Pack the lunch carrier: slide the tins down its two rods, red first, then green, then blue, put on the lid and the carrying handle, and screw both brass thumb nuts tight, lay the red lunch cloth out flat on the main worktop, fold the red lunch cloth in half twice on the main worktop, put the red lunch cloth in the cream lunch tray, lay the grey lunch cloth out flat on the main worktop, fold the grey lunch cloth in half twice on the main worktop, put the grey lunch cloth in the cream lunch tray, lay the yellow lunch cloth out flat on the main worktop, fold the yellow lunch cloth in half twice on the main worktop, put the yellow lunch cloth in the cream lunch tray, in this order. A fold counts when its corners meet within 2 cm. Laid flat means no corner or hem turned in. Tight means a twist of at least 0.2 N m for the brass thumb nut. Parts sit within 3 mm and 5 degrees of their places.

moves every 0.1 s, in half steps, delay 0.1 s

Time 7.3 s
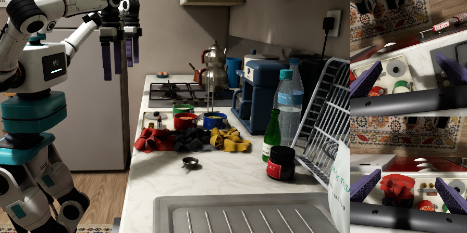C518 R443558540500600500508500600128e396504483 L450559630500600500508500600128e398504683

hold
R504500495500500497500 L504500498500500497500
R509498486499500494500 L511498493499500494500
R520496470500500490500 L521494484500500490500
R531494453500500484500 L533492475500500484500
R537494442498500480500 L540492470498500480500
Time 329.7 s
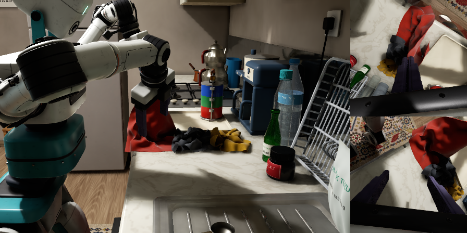C518 R484581473494583555560459569091e454526370 L478561528534594497438525574002e427505599

R499504494515512520500e487518481 L508478491491480492500
R500502497510508510500 L505486494494488495500
R500498500503504503500
hold
L500500500
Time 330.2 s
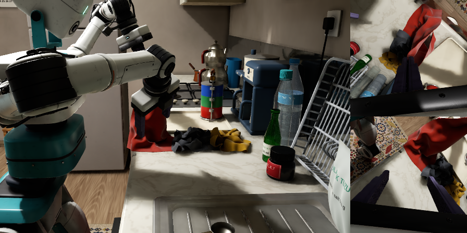C518 R484582472490577563569460560091e451531366 L480558526539592496431532565002e425503598

hold
hold
hold
hold
hold
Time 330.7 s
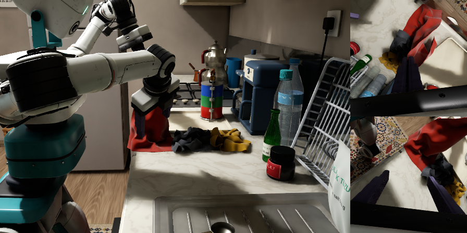C518 R484582472490577563569460560091e451531366 L480558526539592496431532565002e425503598

hold
hold
hold
hold
hold
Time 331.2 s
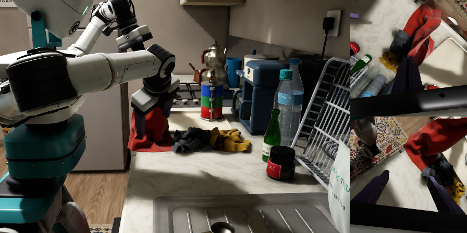C518 R484582472490577563569460560091e451531366 L480558526539592496431532565002e425503598

hold
hold
hold
hold
hold
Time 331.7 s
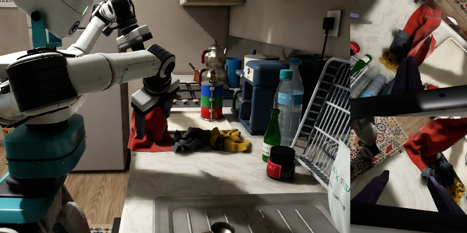C518 R484582472490577563569460560091e451531366 L480558526539592496431532565002e425503598

hold
hold
hold
hold
hold
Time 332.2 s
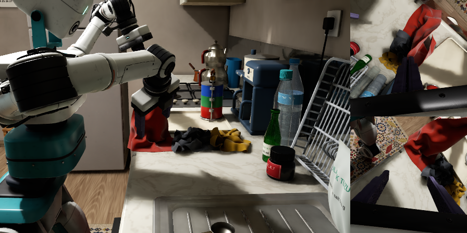C518 R484582472490577563569460560091e451531366 L480558526539592496431532565002e425503598

hold
hold
hold
hold
hold
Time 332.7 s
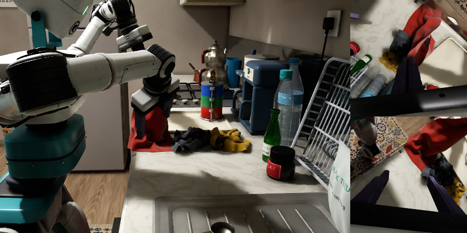C518 R484582472490577563569460560091e451531366 L480558526539592496431532565002e425503598

hold
R500502497508506509503 L504490495495490496500
R499504494515512517500 L506480492492480491500e503496497
R499504492516514521500 L509474489490478490500e504496495
R499502494516514521500 L509476492489480491500e504498495
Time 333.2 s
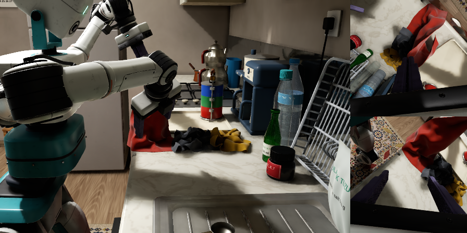C518 R484582471487572569576462553094e450533364 L481555525543590497427537557002e425502597

R501502496516516521500 L509476492489480491500
R499502494518516519500 L509476492489478491500
R501502493518514519500 L508476491489478491500e502494491
R501502493516514521503 L508476491489478491500e509498492
R502502494516514521500 L508476493489478491500e505494491
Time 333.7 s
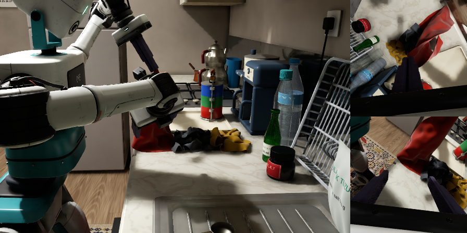C518 R484583469485557581589471536094e445541359 L483548522551586497421548537002e425501596

R501500493518514519504 L508476491489478491500
R501500493518516519500 L508476491490480490500
R502502494516516521500 L508476493490480490500
R502502494516514521500 L508476493489478491500
R502500494515514520500 L508476493489478491500
